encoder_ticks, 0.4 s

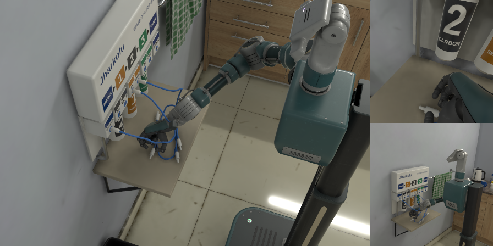R joints 43 36 -78 97 20 -41 85, 527 22 25, -2 46 -89, 100 3 0, 14, tips 17 27 107, 17 68 108, 6 44 74, -10 40 67, -21 39 60. Torso joints 757. Camera 102 869 1436, 20 -57 -80, -94 -34 1
2539,2453,1160,3148,2279,1581,3018,14,17,27,107,17,68,108,6,44,74,-10,40,67,-21,39,60,757

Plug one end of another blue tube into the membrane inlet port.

2533,2450,1160,3143,2265,1590,3016,14,17,27,107,17,67,108,6,44,75,-10,40,67,-21,39,60,757
